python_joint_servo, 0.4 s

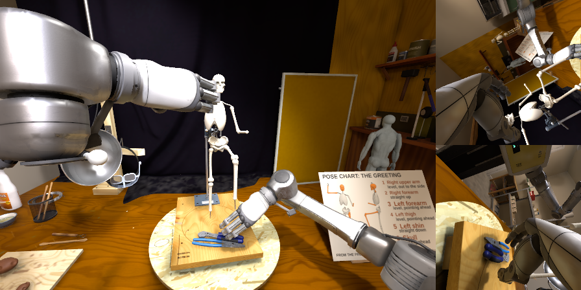R joints 63 42 -51 69 -51 79 54, 650 -51 111, 27 59 -76, -80 57 16, 56, tips 13 15 134, 25 87 135, 7 87 135, -11 88 131. L joints 103 74 -56 138 53 -54 -5, 544 66 524, 98 -3 -18, 2 100 -1, 74, tips 11 -6 134, 25 -95 136, 7 -97 136, -12 -96 132. Torso joints 555. Base. Head 0 15. Camera 149 0 542, 96 0 -26, 0 -100 0
right.servo_j([1.092, 0.729, -0.888, 1.200, -0.898, 1.372, 0.946])
right.gripper.move(0.056)
right.move_thumb(0.013, 0.015, 0.134)
right.move_index(0.025, 0.087, 0.135)
right.move_middle(0.007, 0.087, 0.135)
right.move_ring(-0.011, 0.088, 0.131)
left.servo_j([1.803, 1.286, -0.982, 2.406, 0.934, -0.948, -0.091])
left.gripper.move(0.074)
left.move_thumb(0.011, -0.006, 0.134)
left.move_index(0.025, -0.095, 0.136)
left.move_middle(0.007, -0.097, 0.136)
left.move_ring(-0.012, -0.096, 0.132)
torso.move(0.555)
base.move(0.000, 0.000, 0.000)
head.move(-0.001, 0.262)

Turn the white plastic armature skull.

right.servo_j([1.116, 0.687, -0.906, 1.094, -0.851, 1.458, 0.927])
right.move_ring(-0.011, 0.087, 0.131)
left.servo_j([1.803, 1.287, -0.981, 2.407, 0.934, -0.947, -0.091])
left.gripper.move(0.075)
left.move_index(0.025, -0.096, 0.136)
